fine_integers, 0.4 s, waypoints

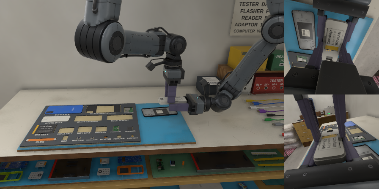R 166 -6 101, 37 93 1, 93 -37 0, 49. L 168 -1 132, 0 1 -100, -93 37 0, 42. Base. Camera -499 472 499, 81 -42 -40, -46 -89 1
16573,-628,10079,-14767,-9975,-14866,4919,16779,-130,13198,-17592,25944,95,4164,0,0,0

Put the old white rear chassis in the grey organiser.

16573,-692,9979,-14796,-9990,-14855,3520,16783,-168,14182,-17595,25969,56,3183,0,0,0
